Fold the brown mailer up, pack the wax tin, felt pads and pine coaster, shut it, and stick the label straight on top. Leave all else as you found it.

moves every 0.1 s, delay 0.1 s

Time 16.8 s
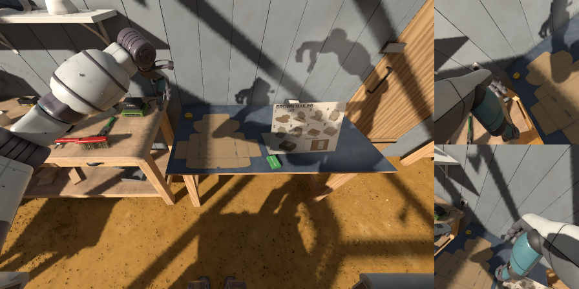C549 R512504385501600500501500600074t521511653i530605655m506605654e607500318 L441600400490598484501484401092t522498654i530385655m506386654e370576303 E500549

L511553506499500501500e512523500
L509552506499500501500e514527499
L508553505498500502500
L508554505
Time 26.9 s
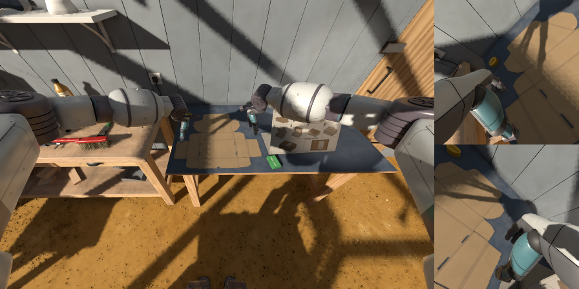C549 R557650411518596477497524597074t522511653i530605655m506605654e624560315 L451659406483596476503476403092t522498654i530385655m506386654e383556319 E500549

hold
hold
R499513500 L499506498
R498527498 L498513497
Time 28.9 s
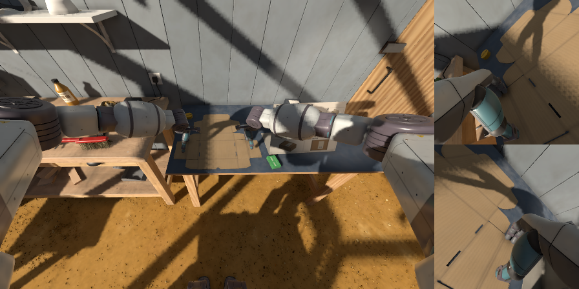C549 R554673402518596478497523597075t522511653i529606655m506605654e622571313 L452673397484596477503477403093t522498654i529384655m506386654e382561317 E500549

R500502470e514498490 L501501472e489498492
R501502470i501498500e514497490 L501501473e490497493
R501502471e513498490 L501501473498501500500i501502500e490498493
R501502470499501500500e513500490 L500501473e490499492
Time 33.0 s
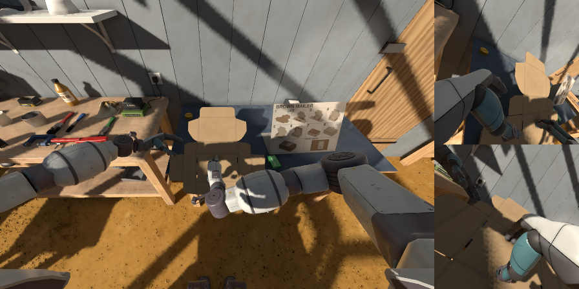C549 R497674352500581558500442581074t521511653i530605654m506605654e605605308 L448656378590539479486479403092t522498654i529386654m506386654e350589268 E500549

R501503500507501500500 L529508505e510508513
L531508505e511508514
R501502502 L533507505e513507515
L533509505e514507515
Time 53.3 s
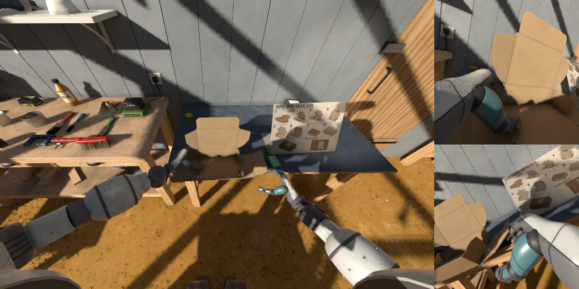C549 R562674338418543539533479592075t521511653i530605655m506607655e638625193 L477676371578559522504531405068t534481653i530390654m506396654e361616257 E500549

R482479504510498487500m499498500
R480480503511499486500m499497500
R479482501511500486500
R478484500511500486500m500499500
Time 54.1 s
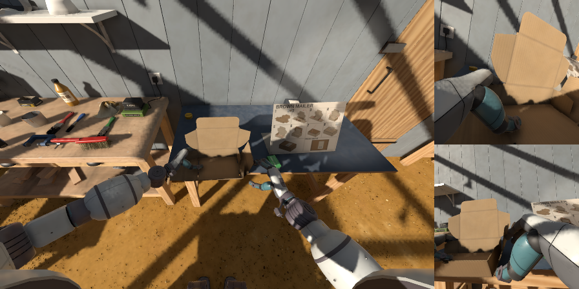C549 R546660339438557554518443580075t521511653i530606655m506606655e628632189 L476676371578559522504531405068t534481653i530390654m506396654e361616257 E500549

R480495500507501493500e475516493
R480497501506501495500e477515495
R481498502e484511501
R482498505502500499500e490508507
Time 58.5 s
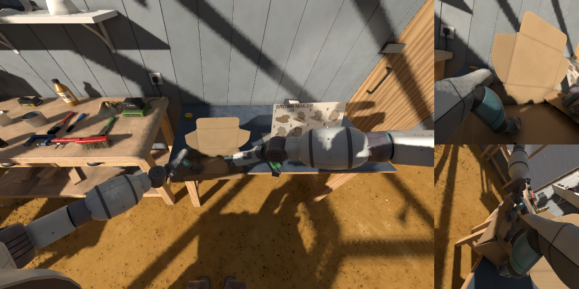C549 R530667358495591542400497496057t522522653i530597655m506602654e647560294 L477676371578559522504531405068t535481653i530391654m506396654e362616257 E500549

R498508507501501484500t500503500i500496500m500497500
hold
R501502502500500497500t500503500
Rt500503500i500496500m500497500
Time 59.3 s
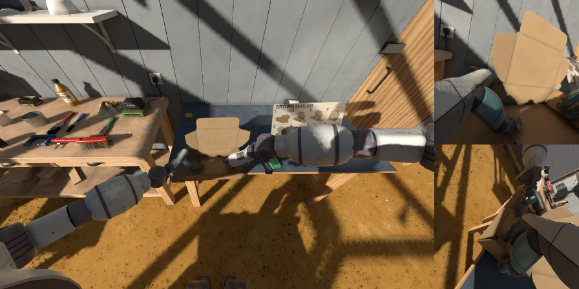C549 R530669360511590543401514496047t522528653i530593655m506597654e641563300 L477676371578559522504531405068t535481653i530391654m506396654e362616257 E500549

hold
Rm500499500
R501503502m500499500
R501505503t500502500i500496500
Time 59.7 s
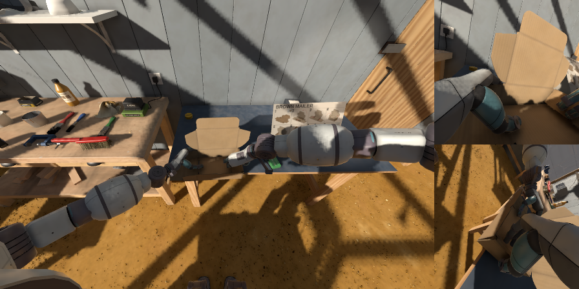C549 R530669360511590543401514496043t522530652i530592654m506595654e641563300 L477676371578559522504531405068t535481653i530391654m506396654e362616257 E500549

R502506504m500499500
R502506504i500497500m500499500
R502506504500499500500t500501500i500497500m500498500
R501505504t500501500i500497500
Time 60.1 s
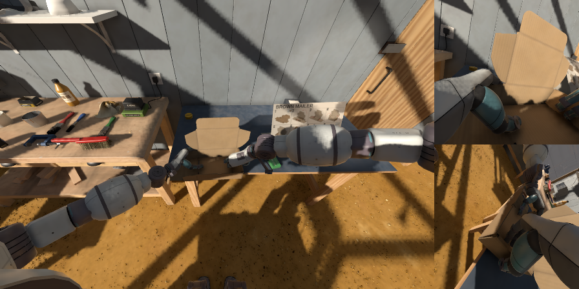C549 R530671361511590543401514496040t522531652i530589654m506593654e641564300 L477676371578559522504531405068t535481653i530391654m506396654e362616257 E500549

Rt500502500i500497500
Rm499498500
Rt500502500i500497499
hold
R500501501t499502500i500496499m500499500
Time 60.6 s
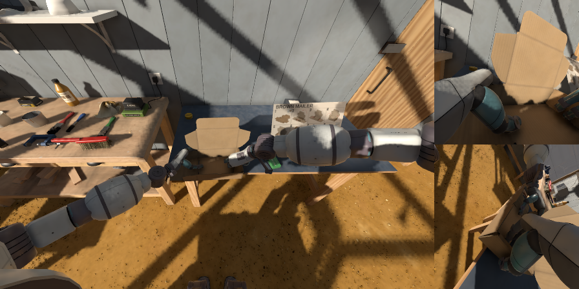C549 R530672362511590543401514495036t522533652i530587654m506591654e640564300 L477676371578559522504531405068t535481653i530391654m506396654e362616257 E500549

hold
R501501500m500499500
Rt500504500i499496500m500498500
R501501501i499495500
R501500501t501505499i500494499m500498499
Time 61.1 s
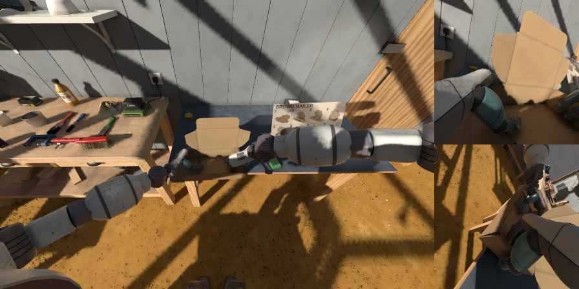C549 R530672362511590543401514495033t522534653i530586654m506589654e640564300 L477676371578559522504531405068t535481653i530391654m506396654e362616257 E500549

Rt501507499i500493499m500497500
R501500501t501508498i500493498
R500499501t500508498i500493499m500497500
R500499501t500509498i500493499m500497500
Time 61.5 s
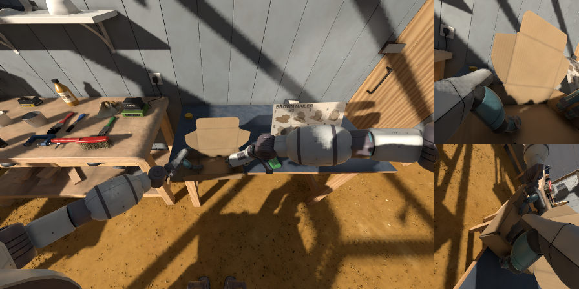C549 R531672362511590543401514495027t522537652i530582654m506586654e641564300 L477676371578559522504531405068t535481653i530391654m506396654e362616256 E500549

R500499501t500510498i500493499m500497499
R500498500t500511497i500493498m500497499
Rt500513497i500491498m500497499
R500499501i500490498m500497500
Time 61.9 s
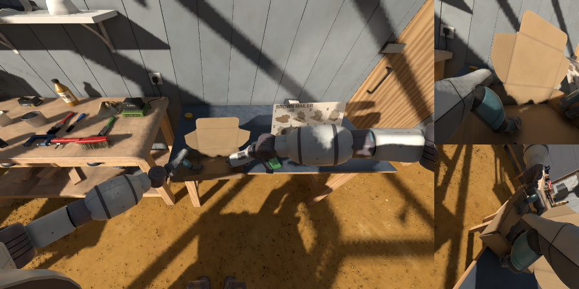C549 R531671361511590543401514495023t522539652i530581654m506583653e641563300 L477676371578559522504531405068t535481653i530391654m506396654e361616256 E500549

R500499501t501514496
R500498501t501515496i500488497m500497500
R500499501500500500500t501517495i499486496m500497499
R500499500t501518495m500497499
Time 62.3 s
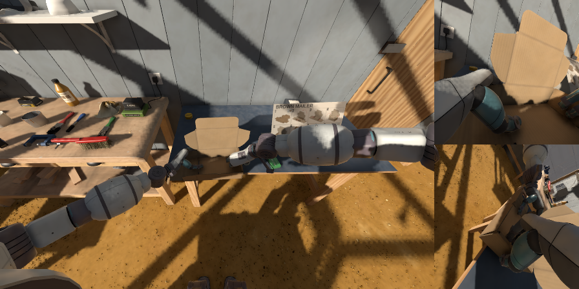C549 R531670362511590543401514495020t523540652i530581655m506579653e641563299 L477676371578559522504531405068t535481653i530391654m506396654e362616256 E500549

R500499500t500519494i499484495m500497499
Rt501519494
Rt501520493i500483495m500497499
Rt502521493i500483495
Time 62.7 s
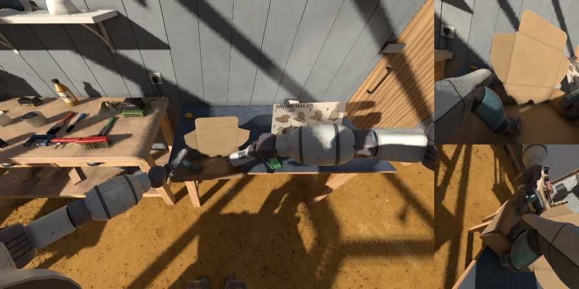C549 R531670361510590543401514495017t522541652i529580654m506577652e641563299 L476676371578559522504530405068t535481653i530391654m506396654e361616256 E500549

Rt502522493i500483495
Rt502523492m501498500
Rt502524492i499484495m501497500
Rt502524491i499484495
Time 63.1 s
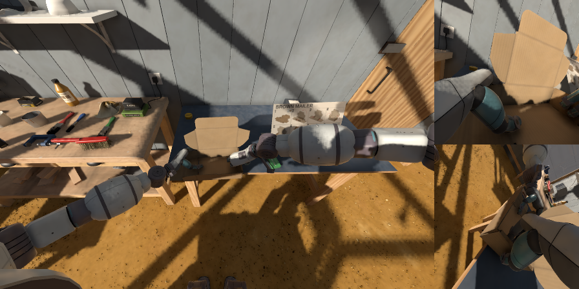C549 R532670362511590543401514496010t523544652i530575654m506575652e641563299 L476676371578559522504530405068t535481653i530391654m506396654e361616256 E500549

R497499500t502525490m500497499
R496499500t502526490i500485495m500497499
R495499500t502527489m500497499
Rt502528489i500486495
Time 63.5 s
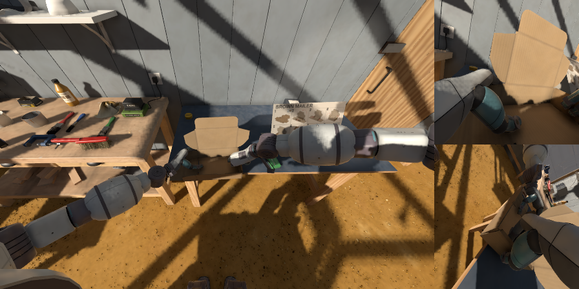C549 R532670362511590543401514496005t522546652i530570653m506571651e641563299 L476676371578559522504530405068t535481653i530391654m506396654e361616256 E500549

Rt502528488
hold
Rt502529487
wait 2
R498501500m500498499
R501503501t502528488
R502505501i500485494
R502506501
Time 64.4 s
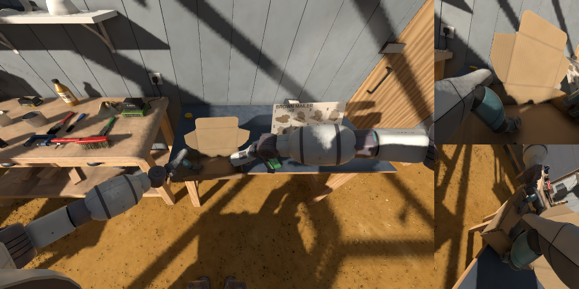C549 R532670362511590543401514496004t523547652i530571654m506571651e642563299 L476676371578559522504530405068t535481653i530391654m506396654e361616256 E500549

R501507500
R501509500
R502513500
R502515501
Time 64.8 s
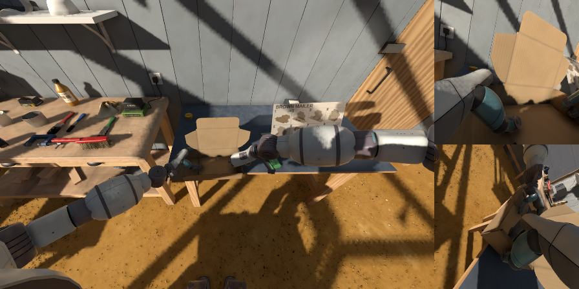C549 R533672362510590543401513495004t522547652i530571654m506571651e642564299 L477676371578559522504531405068t535481653i530391654m506396654e362616257 E500549

Rt503526489i499483493
R502514501
hold
hold
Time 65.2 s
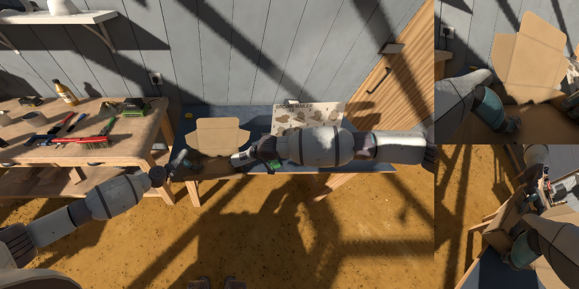C549 R533672362510589544401513496004t521547651i530571653m506571651e642564299 L477676371578559522504531405067t535480653i530390654m506396654e362617257 E500549

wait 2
R503513501
R504514501
R504515501
R504516501
R505516502
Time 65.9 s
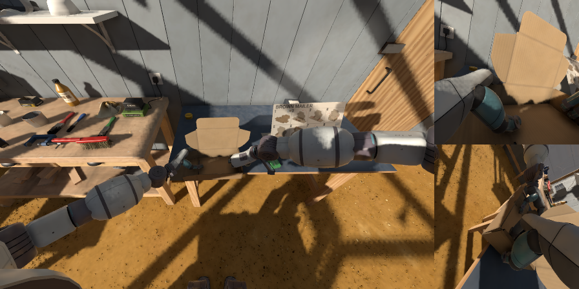C549 R533673362510589544401513496004t520547651i530571653m506571651e642565299 L477676371578559522504531405067t535480653i530390654m506396654e362616257 E500549

hold
hold
hold
hold
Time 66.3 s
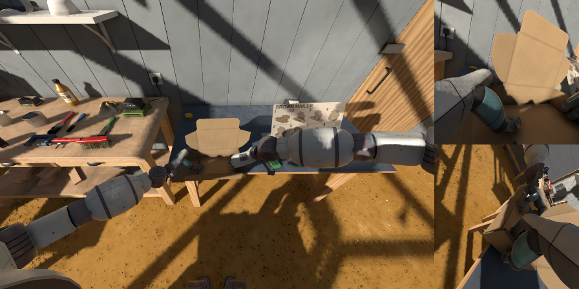C549 R533674362509589544401513495004t520547651i530571653m506571651e642565299 L477676371578559522504531405067t535480653i530391654m506396654e362617257 E500549

R503501500497500498500t504522491i499486494
R501492498495501498500t502510497i500494498m500499500
R499492500t499499500i500499500m500499500 L502509500
R498496501m500500499
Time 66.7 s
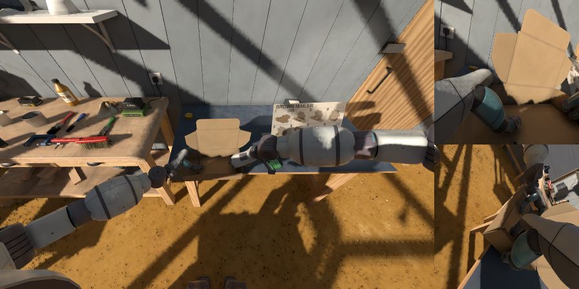C549 R533672360511591540401514496005t520547651i530572654m506572651e642563298 L477676370578559522504531405067t535481653i530391654m506396654e361616256 E500549

R497501500i500499499m500500499
R496502501 L502508499
R495503501t500501499i500501499m500502500 L502509499
R495503501t500501499i500502500e496499504 L502510499
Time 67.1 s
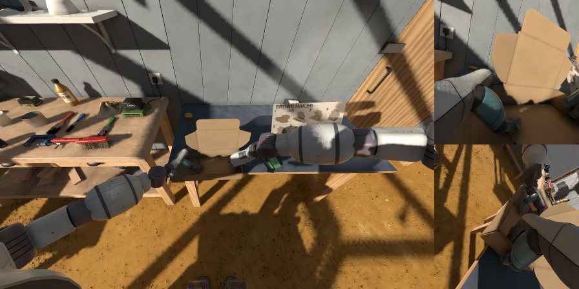C549 R532671361511591540401514496009t520543652i530572653m506572651e641563300 L477676371578559522504531405068t534481653i530391654m506396654e361616257 E500549

R495504500t500497499i500506501m500507501 L502511498
R495504501t501499499i500504501m500505502
R496505501t501496499i500507501m500509502
R496504501t502498500m500506502
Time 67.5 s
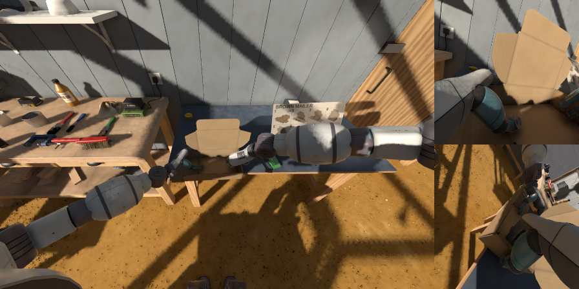C549 R531672361512591540401514496021t520536652i530577654m506577652e640563301 L477676371578559522504531405067t535481653i530391654m506396654e362617257 E500549

R495504501t501495500i500508501m500509502
R495504501t502497500i500504500m500505501
R496504501t501495500i500506500m500507501
R496504501i500503500
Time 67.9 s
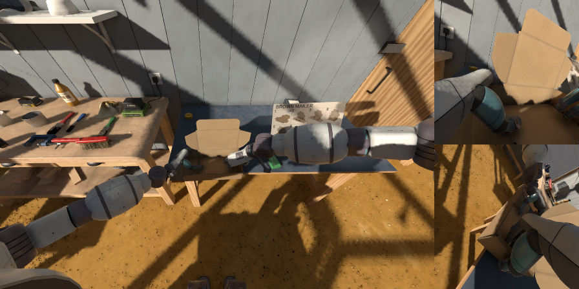C549 R529672362512591540401514496036t521529653i530584655m506586654e638564302 L477676371578559522504531405067t535481653i530391654m506396654e362617257 E500549

R496503501t501495500i500506500m500506500
R496504501t501493500i500508500m500508500
R496506503497500500500t501490500i500510500m500510500
R497508505494500500500t500489500i500509500m500509500
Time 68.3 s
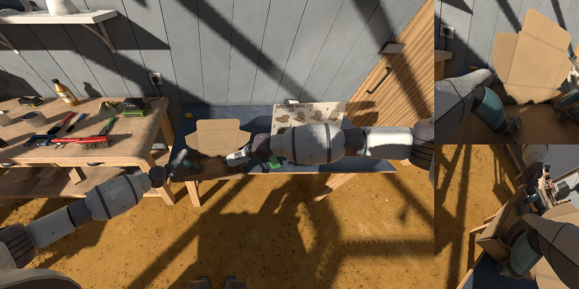C549 R527673362511591540401514496050t522522653i530590654m506593654e637565303 L477676371578559522504531405067t535481653i530391654m506396654e362617257 E500549

R498508505t500494500i500511501m500505500
Rt499500500i500513501m500501500
Rt499504500i500515501m500498500
Ri500517501
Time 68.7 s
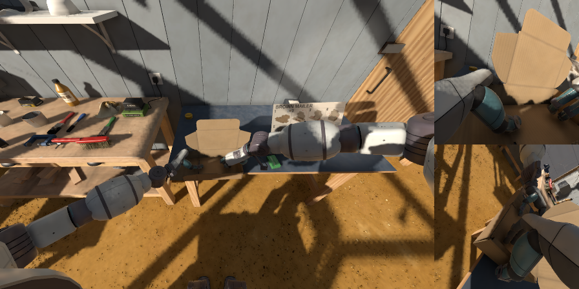C549 R526674363511593535401513495062t522513653i530589653m506601654e635563306 L477676371578559522504531405067t535480653i530391654m506396654e362617257 E500549

Ri500519501 L502510500
R500508502i501520501
R500510502i501520501
R500512502i502520501
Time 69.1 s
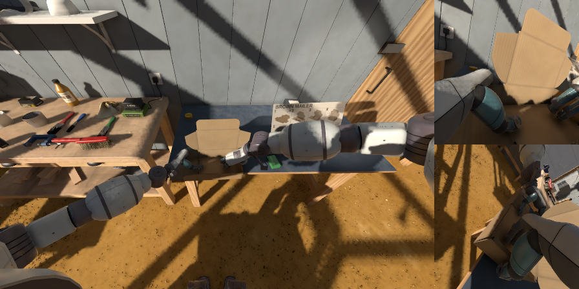C549 R526674363510593535401513495060t521516653i529593653m506600654e635563306 L477676371578559522504531405067t535480653i530391654m506396654e362617257 E500549

Ri502521501
R501513502i502523502
Ri503524501
Ri503525501
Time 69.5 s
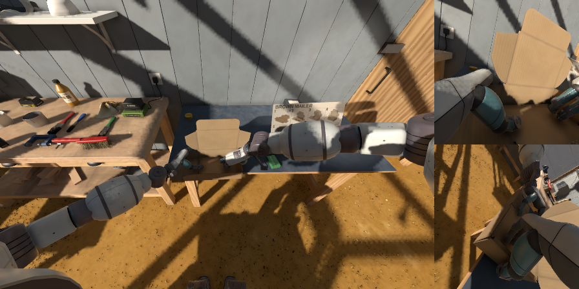C549 R526674363509593535401512495060t521516653i529593653m506600654e635563306 L476676372578559522504531405067t535480653i530391654m506396654e362617257 E500549

R500513502i503527501
Ri504528501
Ri504529500 L500501503499501498500
L499498503496502493500
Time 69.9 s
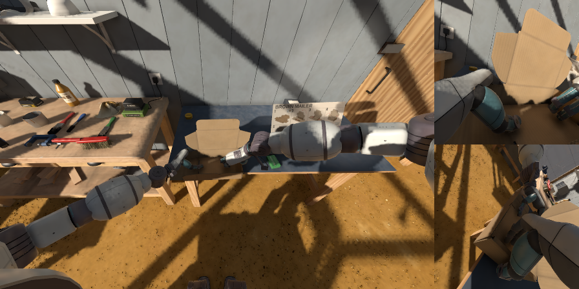C549 R526674363509593535401511495060t521516653i529594655m506600654e635563306 L476676371578559522504530405066t534480653i530391654m506396654e362617257 E500549

Ri504530499 L495495504495501491500t489505500i499502500m500501500
R500513501 L487493503494499491500t494495500i499508500m500505500
Ri505526498 L478491504494496492500t497489499i500510500m500506499
R500513500 L470493503494493494500t500486499i500511500m500506499
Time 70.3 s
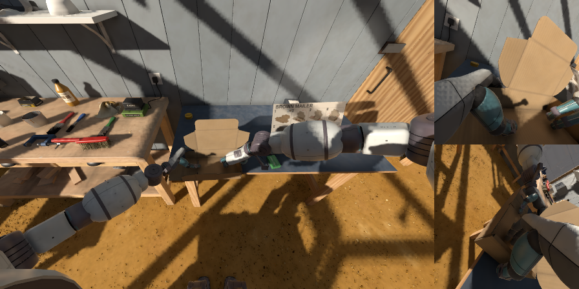C549 R526673363508593535401510495066t521516653i529605655m506600654e636563305 L473672372585550517507521403066t522483653i529396654m506398654e362620252 E500549

Ri505516498 L468494502495491495500t499506500i500499500m500498500
Ri504510499 L480497502497494497500i500496500
Ri504504500 L493501501
R502514499i504500501
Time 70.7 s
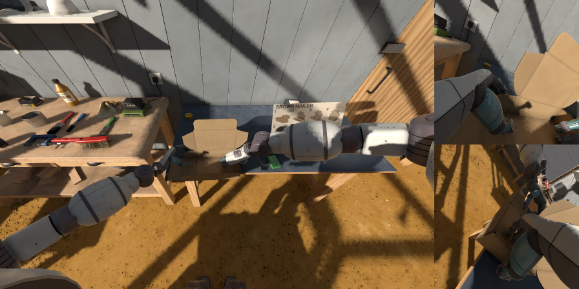C549 R526673363508593535401510495071t521517653i530616654m506600654e636563305 L463670372586546522517515403065t521484653i530398654m506398654e358616248 E500549

Ri504496501
Ri504493501 L500501501
R503515500i503490501 L495500502499498499500t501495500i500503500m500502500
R504515500i503488501 L485498503497495498500t501492500i500507500m500506500
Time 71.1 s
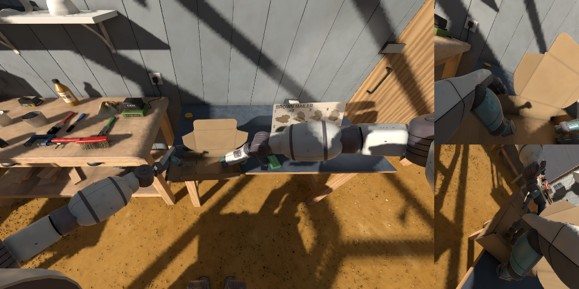C549 R525673363507593535401509495070t521517653i530614654m506600654e636563305 L463669372586546523518515403068t521486653i530398654m506398654e358616247 E500549

Ri503486501 L477497504495492497500t500489500i500510500m500509500
Ri503484501 L473496506494490496500t500489500i500511500m500511500
Ri503482501 L473497506493489496500t500490500i500511500m500511500
R507516500i503480500 L473497507493487497500t500491500i500511500m500511500
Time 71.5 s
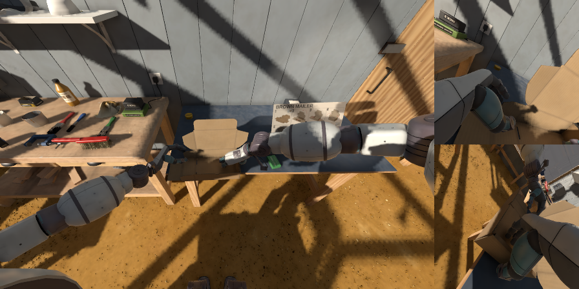C549 R525674363506593535400509495068t521517653i530611654m506600654e636564305 L453667374585543530531506405046t521474653i530409654m506408654e353610247 E500549

Ri502479500 L477499506495488499500t500501500i500501500m499500500
Ri502477499 L488501504497493500500t501491498i500506499m500503499
Ri502479499 Lt500501500i500502500m500502500
Rt501504500i501493500m500499500 Lt500497500
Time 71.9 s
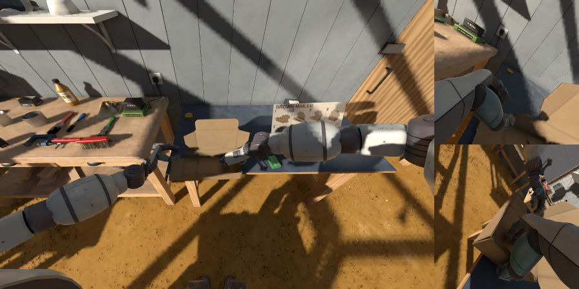C549 R525674363506593535400509495064t521516653i530601654m506600654e636564305 L445666377581544539543500410033t522468652i530416654m506414654e348602249 E500549

Rt501512499i500496500m500496499 Lt499502501i500499501m500499501
Rt501516499i500498500m500495499 Lt501487497i500508498m500503499
Rt501510500i501501501m500498500 Lt500500501i500501500m500502500
Ri501499501m500498501 L501502502t500495499i500504499
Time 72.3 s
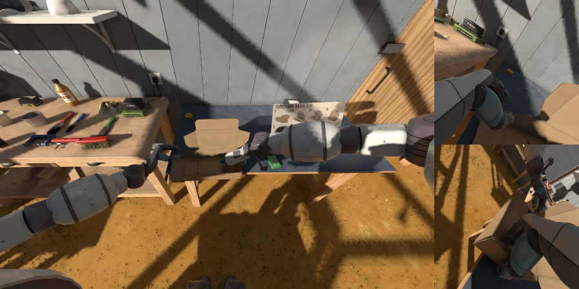C549 R525674363507593535401510495057t520519653i528597654m506596654e635564305 L445666377581544539543500410024t522463652i530421654m506417654e348601249 E500549

Rt501505500i501500501m500500501 L501503503t501490497i500507498m500505499
Rt501503500 Lt500502501i500497501m500500501
Rt501502500i502501501
Ri502502501 Lm500497501
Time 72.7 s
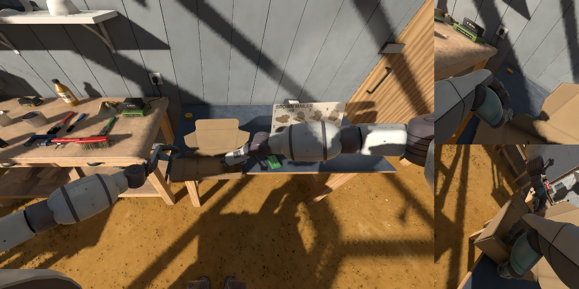C549 R525674363508593535401510495057t520519653i528598654m506595655e636564305 L445667377581544539543500410018t522459652i530423654m506420654e348602249 E500549

Rt501502500m500501500 L500502503m500499500
Rt501502500i502503501 L501506515t500502500
Rt501501500 L502512529
L507514533
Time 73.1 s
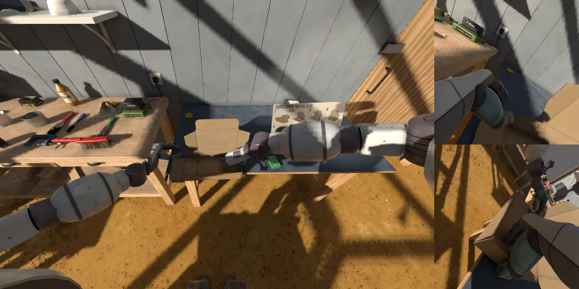C549 R525674363508593535401510495058t520518653i528598654m506596655e635564306 L445668381581544539543500410028t522466654i530418655m506418655e349602251 E500549

L513513528500501500500
L519508517500501500500
L522503507500501500500
L517502494500503499500
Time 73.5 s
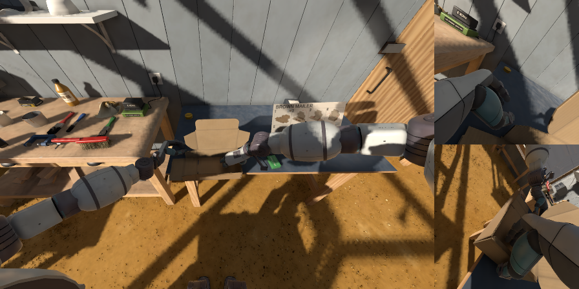C549 R525674363508593535401510495059t521518653i528597654m506596655e635563305 L452672390582543538542500409028t521466653i530418655m506418655e356608259 E500549

L509502483500505499500
L505503478500506499500
L507502479501506498500
L512502483501506497500
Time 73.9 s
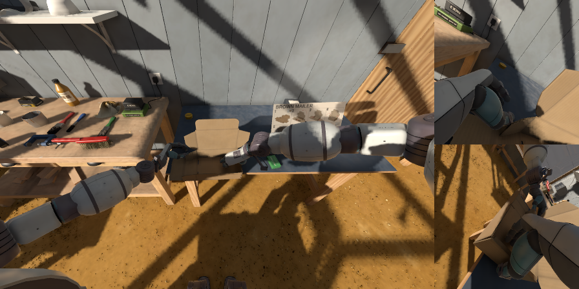C549 R525674363508593535401510495059t521518653i528597654m506596655e635564306 L456672383585542532535500406028t522466653i530418655m506418655e356609257 E500549

L516502488500506498500
L519502495500506498500
L521502501500506498500
L523503505500505499500t500501500
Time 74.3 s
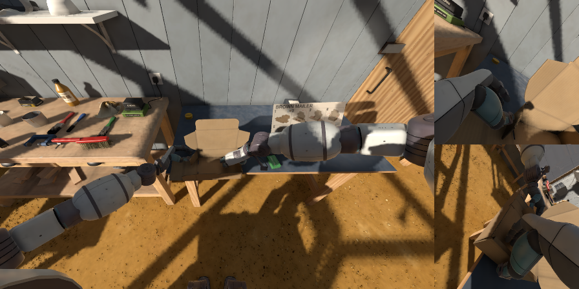C549 R525674363508593535401510495059t521517653i528597654m506596655e635564306 L463672377589539524526500404027t521465653i530418655m506418655e358614253 E500549

L524501508500503499500
L524502508500502499500
L524502507
L524502505
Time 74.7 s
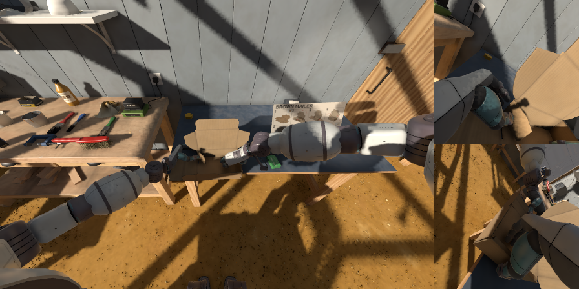C549 R525674363508593535401510495059t521517653i528597654m506596655e635564306 L473672379591537520522500402028t521466653i530418655m506418655e362617258 E500549

L524501505e509502515
L518502503
L506502501
L485500501t501499500
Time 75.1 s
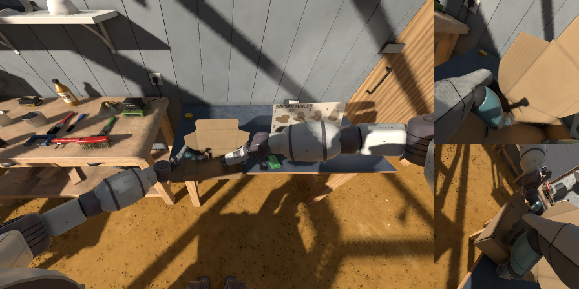C549 R525674363508593535401510495059t521518653i528597654m506596655e635564305 L482672380591537520522500402029t521467653i530418655m506418655e366618264 E500549

L467499499
L458498496
L457497494500501500500
L459497488501503501500
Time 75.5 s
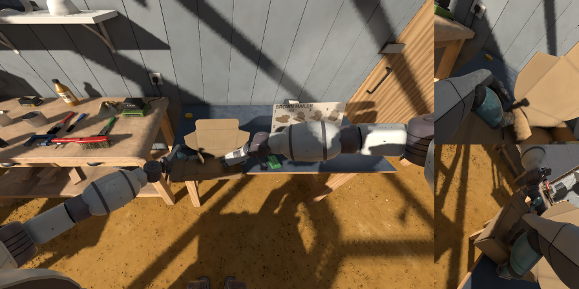C549 R525674363508593535401510495059t521517653i528597654m506596655e636564306 L468670379590538520522500402028t522466653i530418655m506418655e361616258 E500549

L461497480501504502500
L465497471501504503500
L470498465502505503500e485493460
L478500459502506503500e488494459
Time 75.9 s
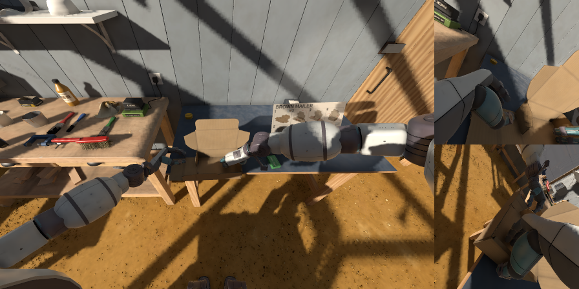C549 R525674363507593535401510495059t521517653i528597654m506596655e635563305 L452668368590541516516503401028t522466653i530418655m506418655e354613243 E500549

L486502455502507503500e490494459
L491502453503507504500e492493459
L494503453502506504500e493492460
L496502468501504502500e496495473
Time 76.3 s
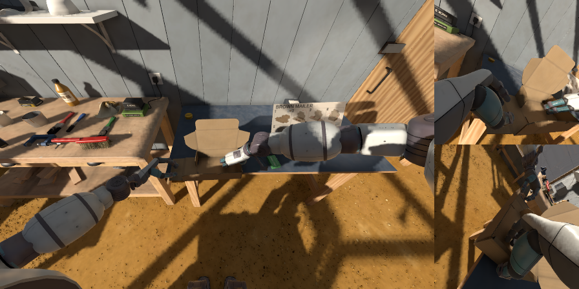C549 R525674363508593535401510495059t521517653i528597654m506596655e635564305 L445669347588546510507508401028t522466653i530418655m506418655e349609225 E500549

L499503488e500499489
Le501502499
L501501503
R505515501
